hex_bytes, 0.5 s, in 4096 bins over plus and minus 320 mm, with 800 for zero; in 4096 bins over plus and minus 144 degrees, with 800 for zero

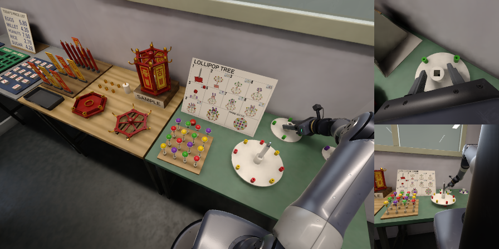R 530 709 540, -33 71 62, 89 0 46, 54. Base. Camera 757, 0 80 61, 100 0 0

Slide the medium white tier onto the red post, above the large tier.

7C3800846800800800CDE800800800
